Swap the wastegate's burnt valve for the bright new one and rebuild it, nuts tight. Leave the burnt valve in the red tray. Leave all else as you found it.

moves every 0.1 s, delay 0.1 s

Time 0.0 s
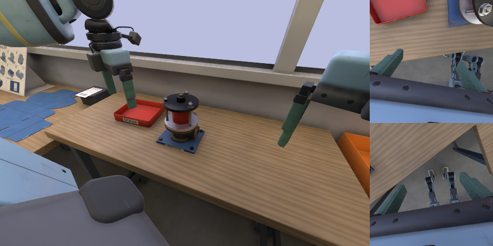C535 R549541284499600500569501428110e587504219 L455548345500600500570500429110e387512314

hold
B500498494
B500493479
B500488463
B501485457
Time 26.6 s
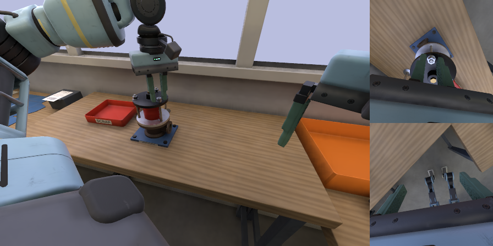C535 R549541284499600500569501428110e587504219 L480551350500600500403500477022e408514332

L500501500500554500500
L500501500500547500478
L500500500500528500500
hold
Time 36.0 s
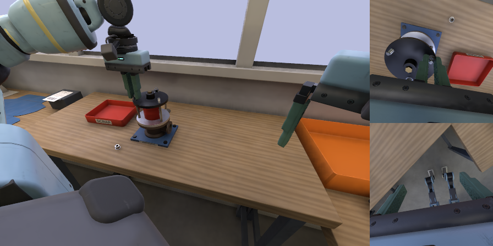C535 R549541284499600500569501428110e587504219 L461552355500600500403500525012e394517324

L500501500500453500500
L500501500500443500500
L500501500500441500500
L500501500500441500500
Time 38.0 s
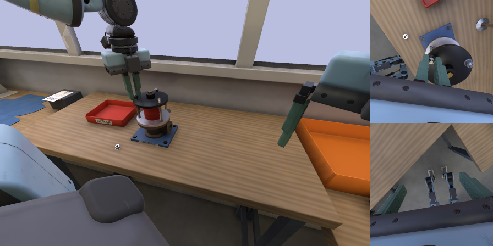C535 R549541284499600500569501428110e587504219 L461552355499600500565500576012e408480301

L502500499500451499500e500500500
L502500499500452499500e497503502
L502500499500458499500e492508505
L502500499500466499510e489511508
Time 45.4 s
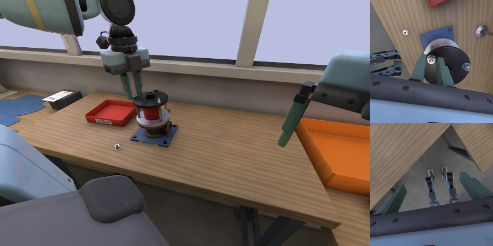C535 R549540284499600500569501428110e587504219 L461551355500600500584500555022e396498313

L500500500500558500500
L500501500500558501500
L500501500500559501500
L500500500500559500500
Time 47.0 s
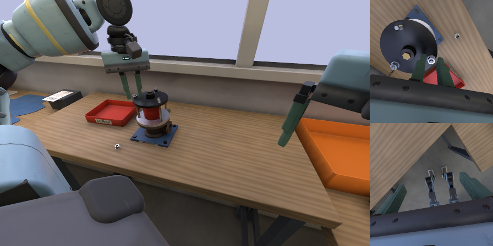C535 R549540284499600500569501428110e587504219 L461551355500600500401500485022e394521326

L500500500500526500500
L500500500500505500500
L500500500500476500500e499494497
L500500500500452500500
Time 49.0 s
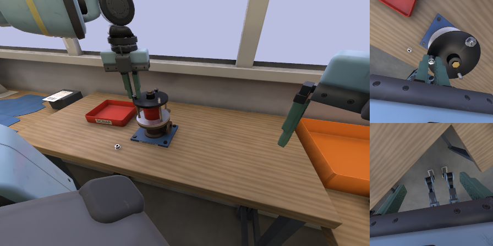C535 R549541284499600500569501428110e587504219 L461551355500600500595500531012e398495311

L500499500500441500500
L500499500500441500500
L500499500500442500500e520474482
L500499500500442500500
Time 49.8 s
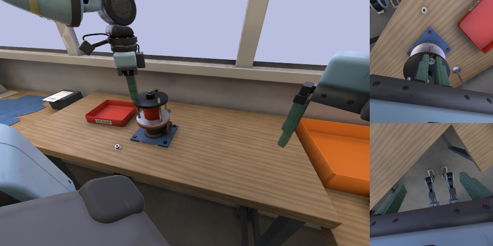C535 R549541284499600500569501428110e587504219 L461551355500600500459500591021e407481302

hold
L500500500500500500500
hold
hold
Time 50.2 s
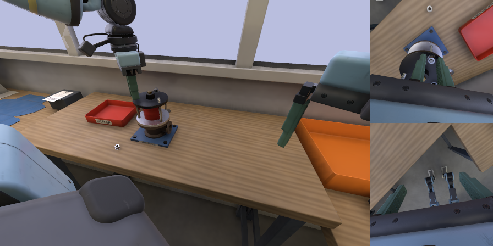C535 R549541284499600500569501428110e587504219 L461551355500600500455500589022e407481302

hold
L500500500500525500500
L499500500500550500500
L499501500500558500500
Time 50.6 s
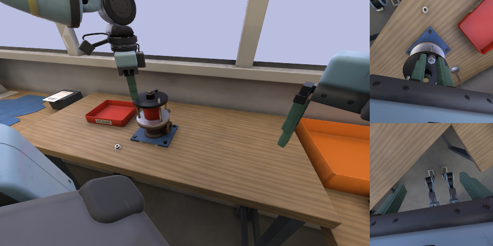C535 R549541284499600500569501428110e587504219 L460551355500600500491500600022e403486305

L500501500500558501500
L500500500500559501500
L500500500500559500500
L500500500499558500500
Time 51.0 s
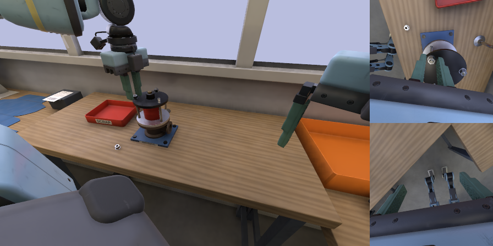C535 R549541284499600500569501428110e587504219 L461551355500600501572499569022e396498313

L500500500500558501500
L500500500500558501500
L500500500500559500500
L500501500499559500500
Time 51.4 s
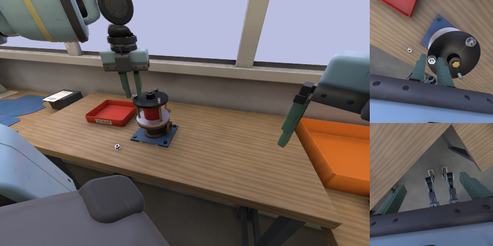C535 R549541284499600500569501428110e587504219 L461551355500600500599500487022e394508319

L500501500500558501500
L501500500500558500500
L501500500500559500500
L500500500500559500500
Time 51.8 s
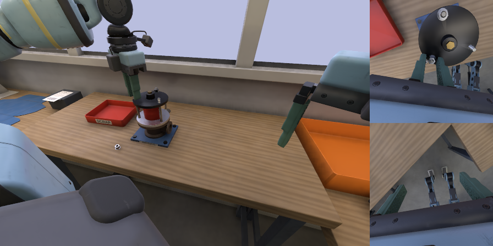C535 R549541284499600500569501428110e587504219 L461551355500600500552500414022e394514322

L500501500500559501500
L500501500500559500500
L500500499500559500500
L500500500500558500500
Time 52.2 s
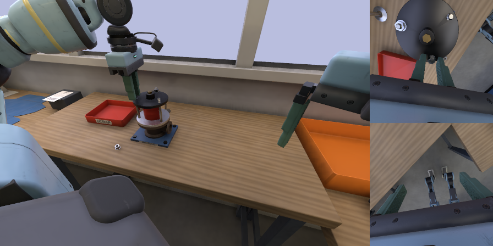C535 R549541284499600500569501428110e587504219 L461551355500600500465500406022e394519325

L500500500500558500500
L500500500500559500500
L501500500500559500500
L501500500500557500500
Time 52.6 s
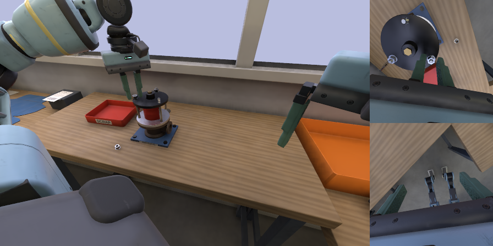C535 R549541284499600500569501428110e587504219 L461551355500600500405500469022e394521326

L500500500500551500478
L500500500501532500500
L500500500501507500500
L500500500500477500500
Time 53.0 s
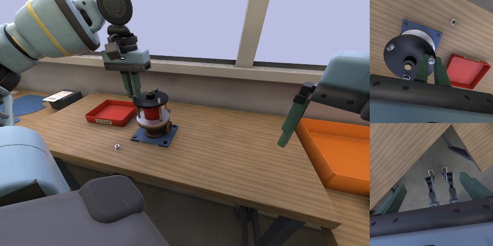C535 R549541284499600500569501428110e587504219 L461551355500600500401500516013e395522327

L500500500500453500500e499492496
L500500500500443500500
L500500500500441500500
L500500500500441500500
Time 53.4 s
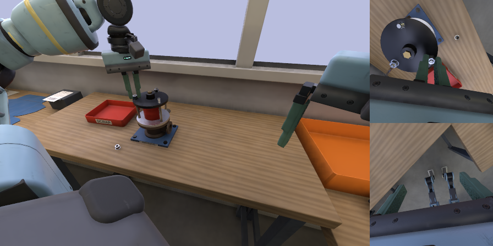C535 R549541284499600500569501428110e587504219 L461551355500600500420500440012e394519325

L500500500500441500500
L499500500500441500500
L499500500500441500500
L499500500500441500500
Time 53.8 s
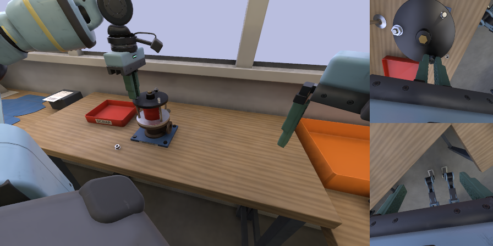C535 R549541284499600500569501428110e587504219 L461551355500600500497500400012e394515323

L499500500500442500500
L499500500500442500500
L499500500500441500500
L499500500500441500500
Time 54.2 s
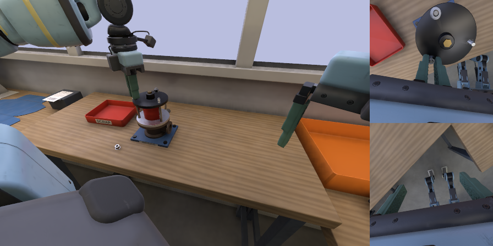C535 R549541284499600500569501428110e587504219 L461551355500600500576500435012e394509320

L499500500500441500500
L499500500500441500500e505477486
L499500500500441500500
L499499500500441500500
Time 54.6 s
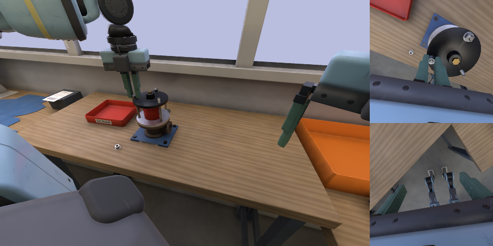C535 R549541284499600500569501428110e587504219 L461551355500600500598500519012e396500314

L500499500500442500500
L500499500500442500500
L500499500500441500500e515473483
L500499500500441500500
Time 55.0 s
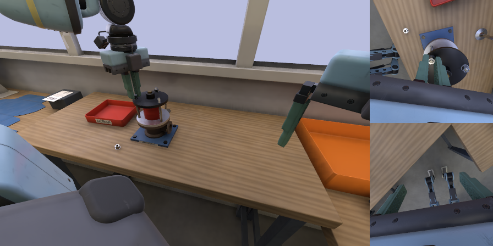C535 R549540284499600500569501428110e587504219 L461551355500600500546500589012e401489307

L500499500500442500500
L500499500500446500500e507492494
L500499500500452500510e497504503
L500499500500470500500
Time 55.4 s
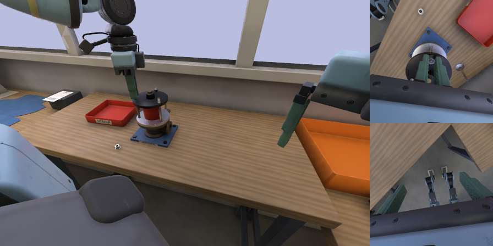C535 R549541284499600500569501428110e587504219 L461551355500600500467500594014e404485304

L500500500500489500500
L500500500
hold
hold
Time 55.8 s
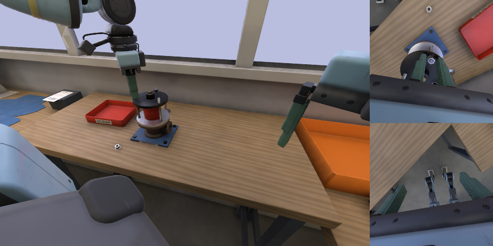C535 R549541284499600500569501428110e587504219 L460551355500600500457500590022e404484304

hold
hold
L500500500500525500500
L500500500500550500500
L500501500500558500500
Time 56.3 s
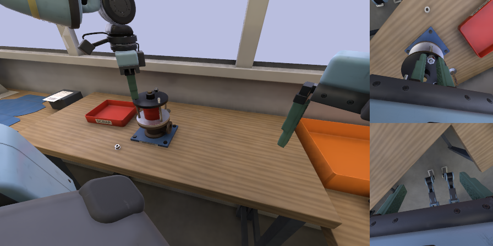C535 R549541284499600500569501428110e587504219 L460551356500600500483500598022e401489307

L500501500500558500500
L500500500500558501500
L500500500500559501500
L500500500500559500500
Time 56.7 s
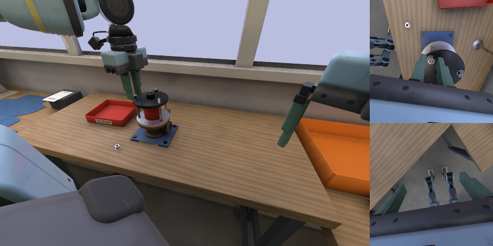C535 R549541284499600500569501428110e587504219 L461551355500600500566500575022e396500314

L500500500500558500500
L500501499500558500500
L500501499500559501500
L500500500500559501500
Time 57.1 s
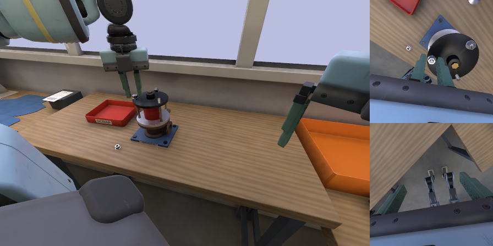C535 R549541284499600500569501428110e587504219 L461551355500600500600500495022e394510320

L500500500499559501500
L500501500500559500500
L500500500500558500500
L500500500500558501500
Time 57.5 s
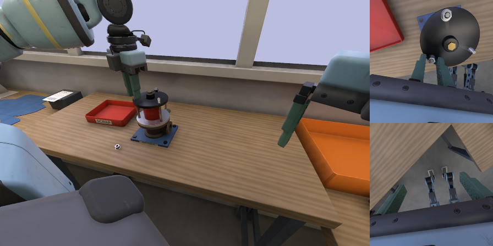C535 R549541284499600500569501428110e587504219 L461551355500600500558500419022e394516323

L501500500500559500500
L501500500500559500500
L500500500500559500500
L500500500500559500500
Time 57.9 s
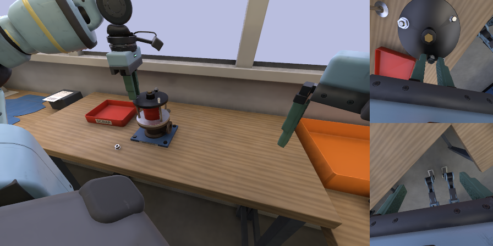C535 R549541284499600500569501428110e587504219 L461551355500600500473500404022e394519325

L500500500500559500500
L500501500500558500500
L500500500500558500500
L500500500500558500500
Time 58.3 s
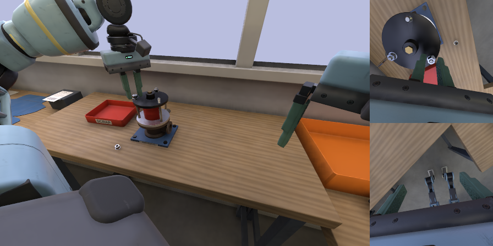C535 R549541284499600500569501428110e587504219 L461551355500600500408500461022e394521326

L501500500500553500478
L501500500500532500500
L500500500501511500500
hold
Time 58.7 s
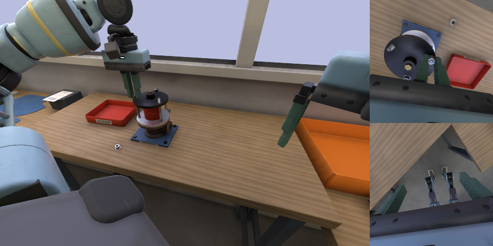C535 R549541284499600500569501428110e587504219 L461551355500600500402500521013e395522327

L501500500500496500500
L501500500500475500500e499485493
L501500500500452500500e497479489
L500499500500442500500
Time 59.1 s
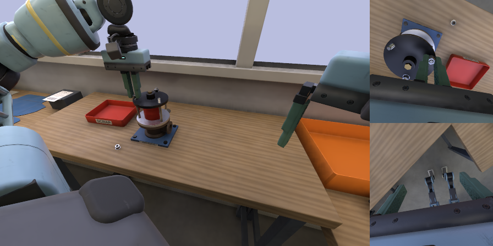C535 R549541284499600500569501428110e587504219 L461551355500600500400500496012e394517324

L500499500500441500500
L500499500500441500500
L500499500500441500500
L500499500500441500500e501484491
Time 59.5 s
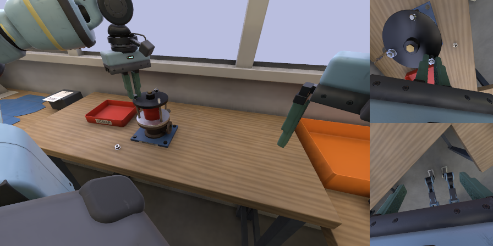C535 R549541284499600500569501428110e587504219 L461551355500600500441500419012e394513322

L500499500500442500500
L500499500500442500500
L500499500500442500500
L500499500500445500500e503480488
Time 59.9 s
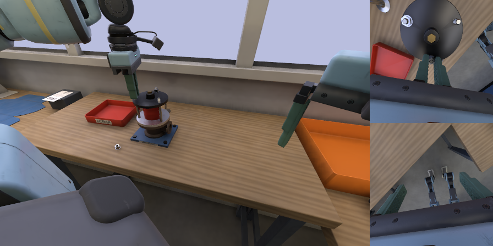C535 R549541284499600500569501428110e587504219 L461551355500600500526500403012e395505317

L500499500500449500500
L500499500500448500500e504486491
L500499500500445500500
L500499500500442500500
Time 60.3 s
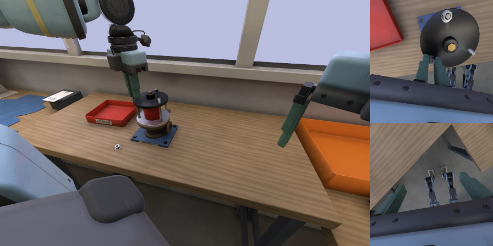C535 R549541284499600500569501428110e587504219 L461551355500600500588500453012e397498313

L500499499500441500500
L500499500500442500500e513474483
L500499500500442500500
L500499500500444500500e509486490
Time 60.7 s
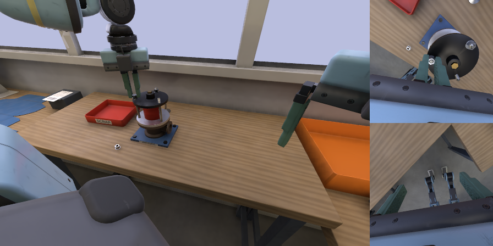C535 R549541284499600500569501428110e587504219 L461551355500600500592500539012e402487306

L500499500500448500500e498502501
L500498500500461500500e495507504
L500496500500482500500e496506503
L500496499e497504502
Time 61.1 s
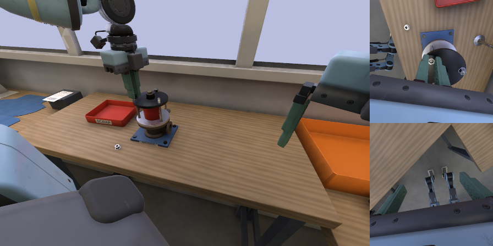C535 R549541284499600500569501428110e587504219 L461550355500600500548500588012e402488306

Le498502501
L500500500
hold
hold
L500495500e498502501
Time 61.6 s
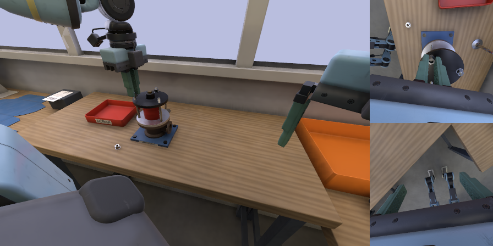C535 R549540284499600500569501428110e587504219 L461549355500600500548500588012e401489307

L502491498500504500500e496506505
L510487490500522500500e496510509
L520486482500542500500e500509511
L529495474500550501500e506507513
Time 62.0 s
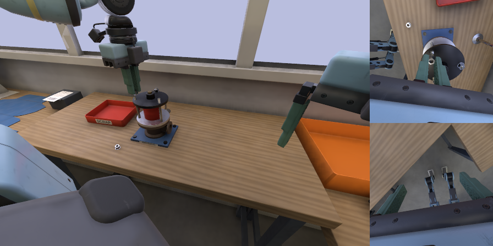C535 R549541284499600500569501428110e587504219 L464545352500600500567500574012e400492310

L534507470500552501500e510506515
L533518470499552500500e512506516
L531525471499552499500
L529531474499552499500
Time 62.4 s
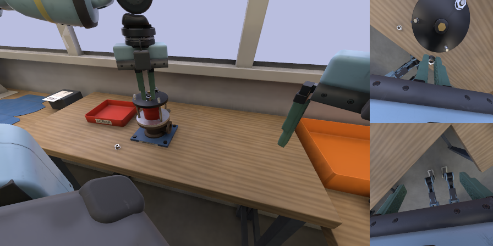C535 R549540284499600500569501428110e587504219 L478549340499600500600501504012e405494317

L526535478499552500500
L522540481499552500500
L517544485500552500500
L512546489500552499500
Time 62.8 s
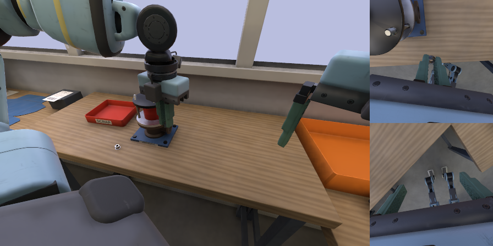C535 R549541284499600500569501428110e587504219 L488565330499600500572501431012e414499326

L509545492499552499500
L505538496500552500500
L502530498500549500500
L501522499500530500500
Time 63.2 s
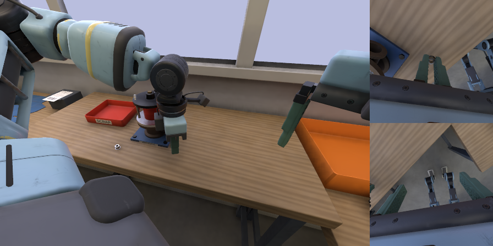C535 R549541284499600500569501428110e587504219 L491583327500600500501500400012e418507333

L500514500500510500500
L500508500
L500505500500500500510
hold
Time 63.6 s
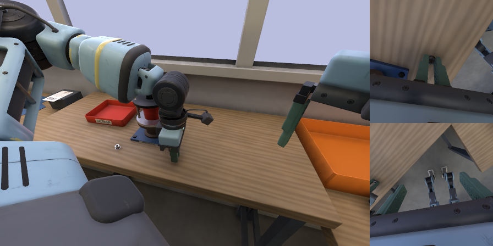C535 R549541284499600500569501428110e587504219 L492589327500600500483500401012e419508334

hold
hold
hold
hold
L500494500
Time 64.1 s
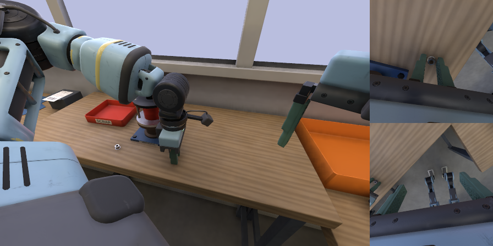C535 R549541284499600500569501428110e587504219 L491589327500600500483500401022e420508334

L500486500500502500500
L500472501500513500500
L499459503500525500500
L497451507500530500500
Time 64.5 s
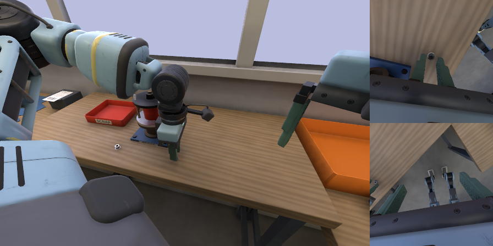C535 R549541284499600500569501428110e587504219 L491580327500600500470500405022e416507332

L495449510500531500500
L493451516500532500500
L491454523499532500503
L488458530500531501500
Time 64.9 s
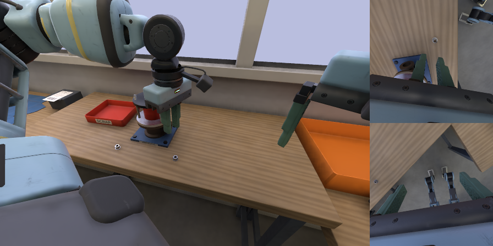C535 R549541284499600500569501428110e587504219 L489558334500600500429500429023e412506329

L486464535500531501500
L484471540500531500500
L483480545500531500500
L482491547501532500500
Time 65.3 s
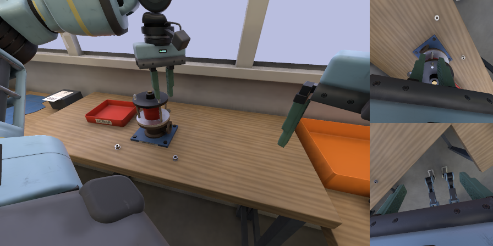C535 R549541284499600500569501428110e587504219 L483543350500600499405500469025e411507330

L482501546501532500500
L486511536501531500500
L491518524501529500500
L496514512501518501500
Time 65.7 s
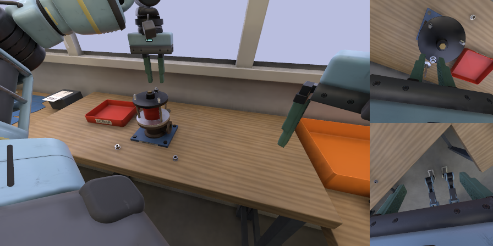C535 R549541284499600500569501428110e587504219 L476545367500600499401501516025e411512332

hold
L501500500501501500500
hold
L500501501500500500497
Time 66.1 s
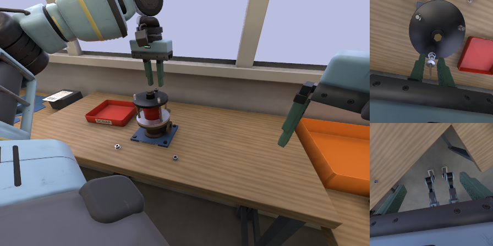C535 R549541284499600500569501428110e587504219 L475547369500600500404500527025e411512333

L499503501
L499505501
L499507501
L500509500
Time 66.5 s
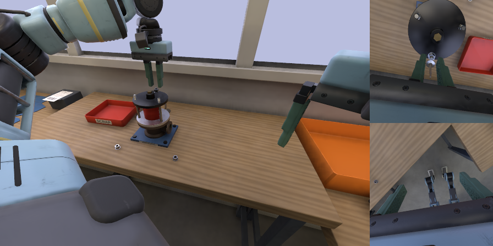C535 R549541284499600500569501428110e587504219 L475548370500600500404500527022e411513333

L500509500500499500500
L500507500500499500478
L500504500
hold
